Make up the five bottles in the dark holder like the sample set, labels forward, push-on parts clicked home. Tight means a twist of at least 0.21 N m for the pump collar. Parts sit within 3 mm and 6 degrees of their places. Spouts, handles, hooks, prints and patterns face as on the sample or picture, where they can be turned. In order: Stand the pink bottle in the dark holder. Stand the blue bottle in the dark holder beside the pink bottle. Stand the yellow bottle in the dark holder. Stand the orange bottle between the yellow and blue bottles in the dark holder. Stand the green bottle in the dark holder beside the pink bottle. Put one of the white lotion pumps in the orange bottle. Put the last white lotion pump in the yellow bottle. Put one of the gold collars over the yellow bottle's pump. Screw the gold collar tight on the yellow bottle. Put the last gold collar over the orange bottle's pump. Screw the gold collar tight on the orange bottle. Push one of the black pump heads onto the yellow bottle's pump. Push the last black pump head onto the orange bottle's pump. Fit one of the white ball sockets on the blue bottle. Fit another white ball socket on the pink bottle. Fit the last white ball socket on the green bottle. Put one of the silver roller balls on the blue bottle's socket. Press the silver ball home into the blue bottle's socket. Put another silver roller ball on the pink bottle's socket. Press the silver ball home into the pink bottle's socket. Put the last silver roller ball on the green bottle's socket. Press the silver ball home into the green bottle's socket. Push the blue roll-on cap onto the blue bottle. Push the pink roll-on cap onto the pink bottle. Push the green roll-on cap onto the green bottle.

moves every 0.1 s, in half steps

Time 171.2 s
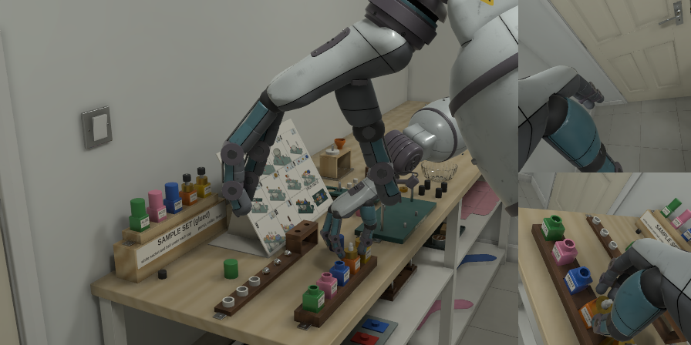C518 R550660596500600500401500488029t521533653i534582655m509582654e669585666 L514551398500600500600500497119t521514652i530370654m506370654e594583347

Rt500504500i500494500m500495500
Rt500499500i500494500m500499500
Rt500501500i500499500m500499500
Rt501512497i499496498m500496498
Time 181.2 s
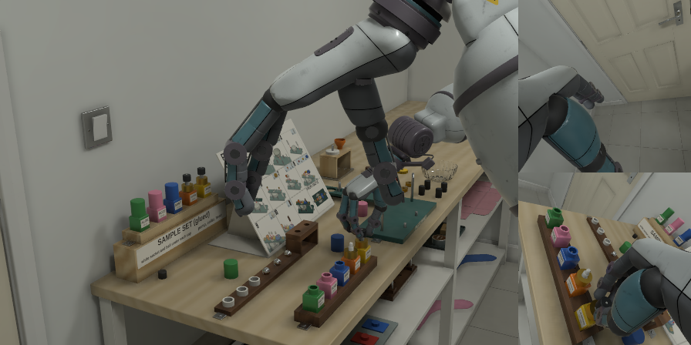C518 R559654610496600499403496475010t522541653i534571654m509572653e686570664 L515551398500600500600500497119t521514652i530370654m506370654e594583347

hold
hold
hold
R499516501t504533487i497486495m499486495
R499504501t503527490i497488496m499489496
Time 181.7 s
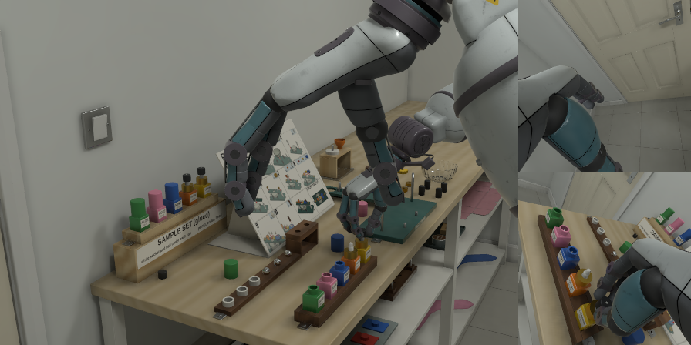C518 R559654610496600499403496475010t522542653i534571654m509573653e686570664 L514551398500600500600500498119t521514652i530370654m506370654e594583347

R499504501t501509498i499496499m500496499
R500504500t500499500i500500499m500500499
Rt500499500i500501500m500501500
Rt500499500i500501500
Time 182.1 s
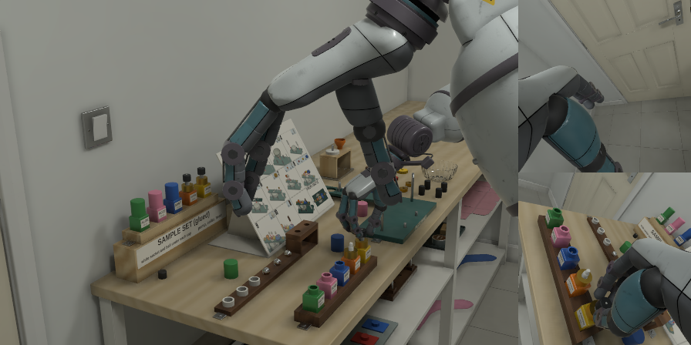C518 R559654610497600499403497475014t521539653i534573654m509574653e686570664 L514551398500600500600500497119t521514652i530370654m506370654e594583347

Ri500501500m500501500
Rt500498500i500503500m500503500
Rt500493500i500510500m501509500
Rt500488499i500515500m501514500
Rt500491500m500511501
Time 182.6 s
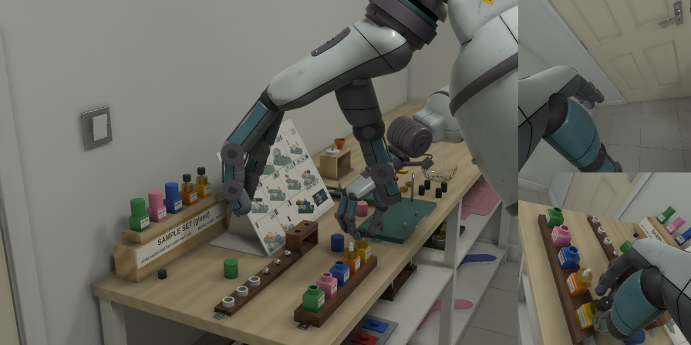C518 R559654611497600499403497475030t521532653i534582654m509583653e686570664 L514551398500600500600500497119t521514652i530370654m506370654e594583347

Rt500496500i499506500m500505501
Ri499501501
R500500500500502500500
R500500500500514497500
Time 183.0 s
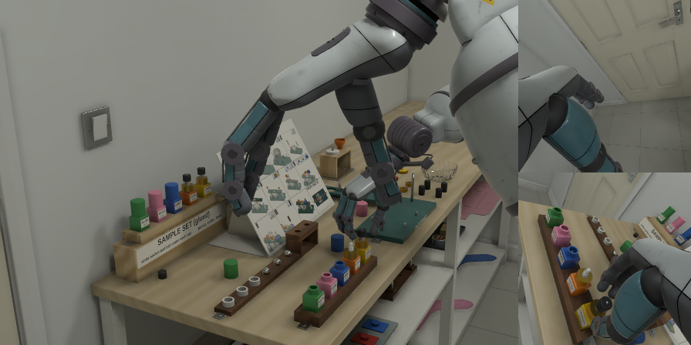C518 R559654610497600499403497475039t521528653i533588655m509588654e686570664 L514551398500600500600500497119t521514652i530370654m506370654e594583347

R499502501500528497500
R497510500502536496500
R499518499502536496500
R499526499500522497500
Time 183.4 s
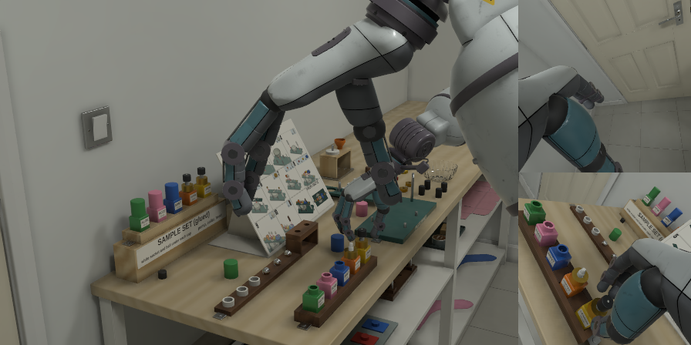C518 R559656611499600499400499494039t521528653i533588655m509588654e684572665 L514551398500600500600500497119t521514652i530370654m506370654e594583347

R500528500
R500520500
hold
hold
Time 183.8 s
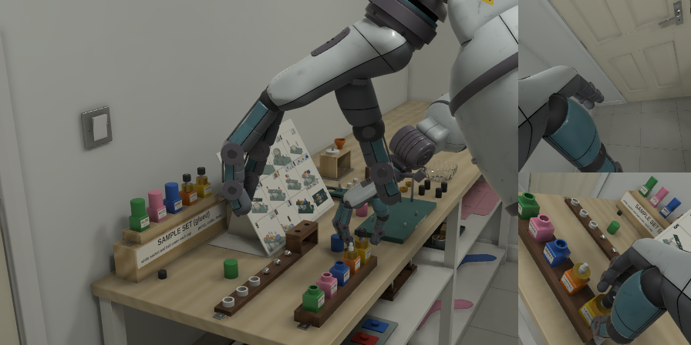C518 R559660611500600499400500501039t521528653i533588655m509588654e682573665 L514551398500600500600500497119t521514652i530370654m506370654e594583347

Rt500501501i500498500m500499501
Rt500504501i500494500m500496501
Rt500505500m500495500
Rt500506500i500494500m500494500
R500500500500502500500t500506500i500494500m500494500
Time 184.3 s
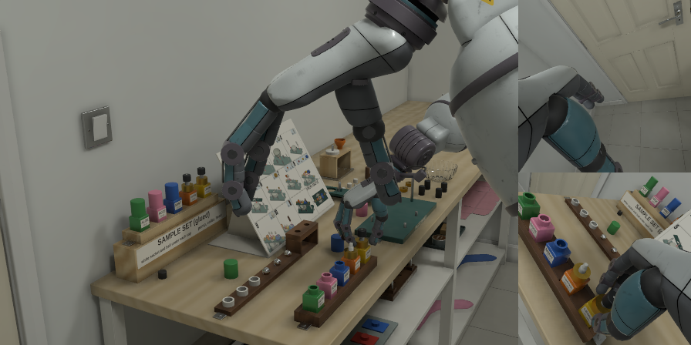C518 R559660611500600499400500500029t521533654i533582655m509583655e682573665 L514551398500600500600500497119t521514652i530370654m506370654e594583347

Rt500505500i500494500m500494500
Rt500501499i500498499m500499499
Rt501515496i499493498m499494497
Rt503530490i498486495m499488494
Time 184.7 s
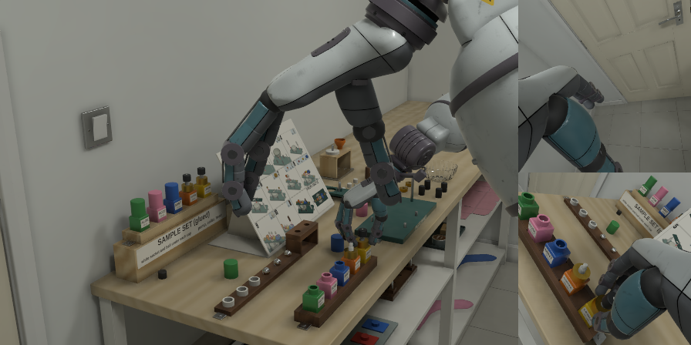C518 R559660611500600500400500501025t521535653i534579655m509579654e682573665 L514551398500600500600500497119t521514652i530370654m506370654e594583347

Rt505539484i497481493m499482492
Rt505537485
R500498500500508500500i497480493
R500498500500518500500
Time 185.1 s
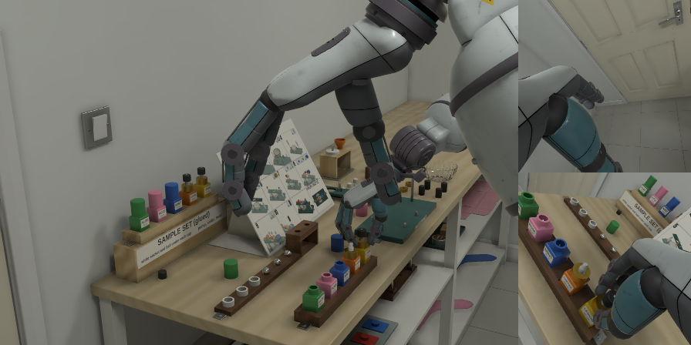C518 R559660611500600499400500503021t521538653i534579655m509579654e682573665 L514551398500600500600500497119t521514652i530370654m506370654e594583347

R500500500500524500500
R500500500501524499500
R500498500501524499500
R500498500500524500500
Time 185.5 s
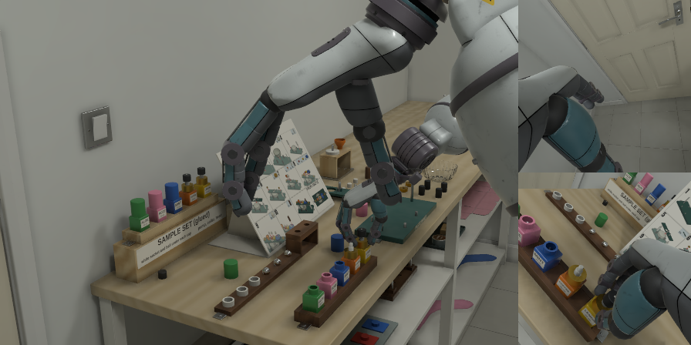C518 R559660610501600500402501519021t517538652i535578655m509579654e680575665 L514551398500600500600500498119t521514652i530370654m506370654e594583347

R500500500500524500500
R500500500500524500500t511536486m499481492
R499500501501526499500
R499500501501526499500
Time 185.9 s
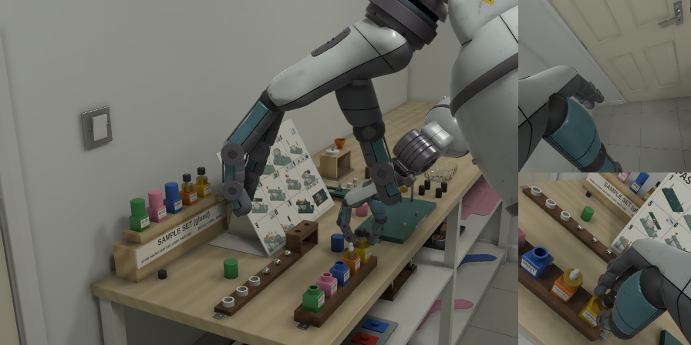C518 R559660610500600499406500535020t516538652i535578654m510580654e677578666 L514551398500600500600500497119t521514652i530370654m506370654e594583347

R500500500501524499500t513536486
R500500500500524500500
R500500500500524500500t515536485
R500500500500526500500
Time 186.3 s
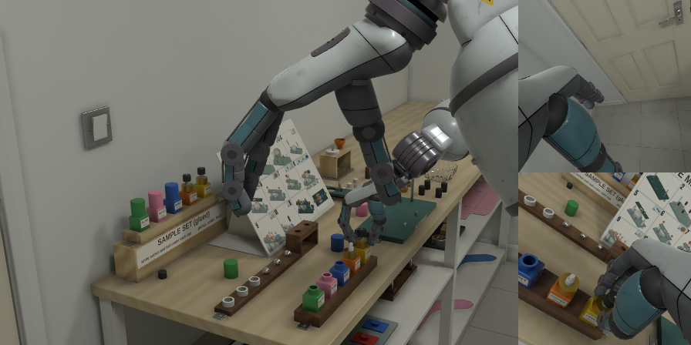C518 R559660610500600499412500548020t515538652i535577654m510580654e674581666 L514551398500600500600500497119t521514652i530370654m506370654e594583347

R500500500501526499500
R500500500501524499500t518536485
hold
hold
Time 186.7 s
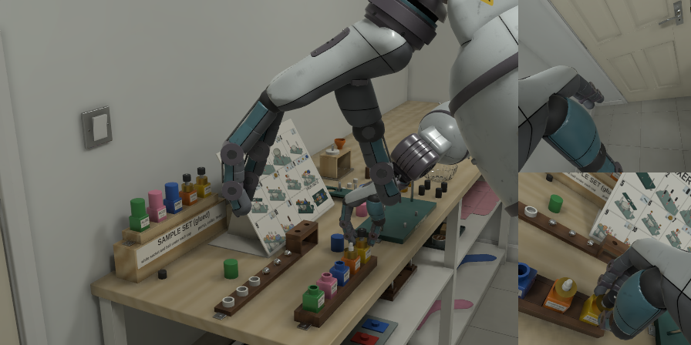C518 R559660610500600500421500561019t514539652i535577654m510580654e670584666 L514551398500600500600500497119t521514652i530370654m506370654e594583347

R500498500500504500500t521536485i495481492m497480491
hold
hold
Rt517528491i496484495m500488495
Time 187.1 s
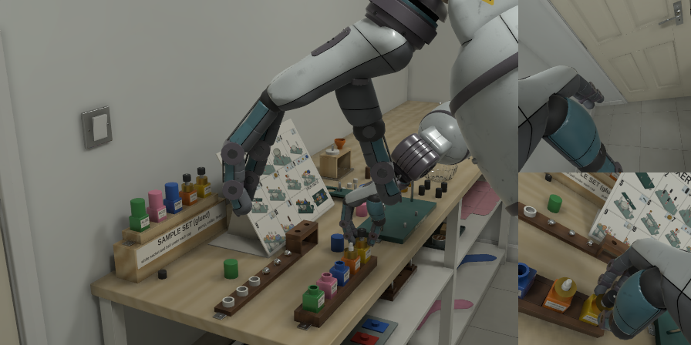C518 R559660610500600500421500561018t514539652i535578654m507577654e670584666 L514551398500600500600500497119t521514652i530370654m506370654e594583347

Rt506510498i498495499m501496499
Rt499500500i500499500m501501500
Rt499500500i500500499m500502500
Rt500500499
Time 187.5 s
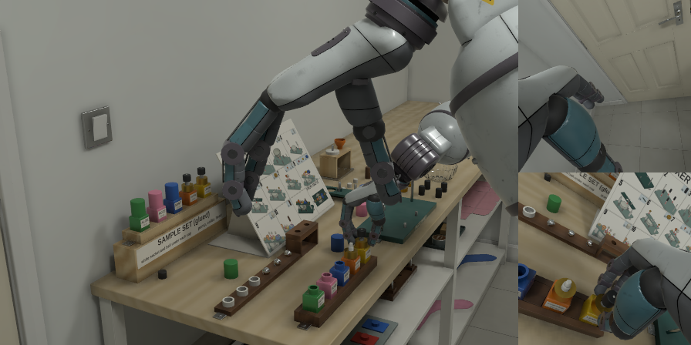C518 R559660610500600500421500562021t514537652i536579655m508578654e670585666 L514551398500600500600500497119t521514652i530370654m506370654e594583347

R500500500t501500500i500501500m500501500
Rt501498500i500502500m500503500
Rt503493500i499507500m501508500
Rt507490500i499510500m501510500
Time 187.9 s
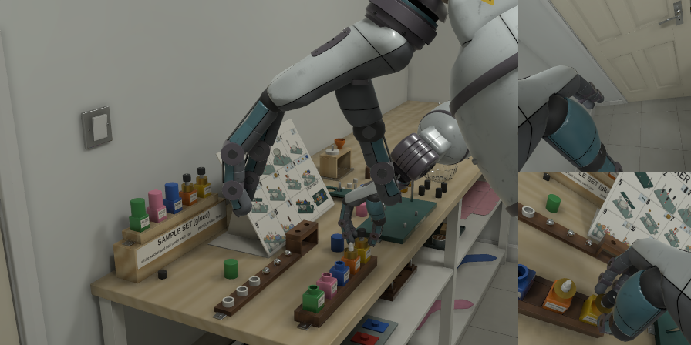C518 R559660610500600500422500562028t514534652i536583654m508583654e669585666 L514551398500600500600500497119t521514652i530370654m506370654e594583347

Rt506493500i498506500m501506500
Rt504497501i499501500m501501500
Rt502501501
R500498500
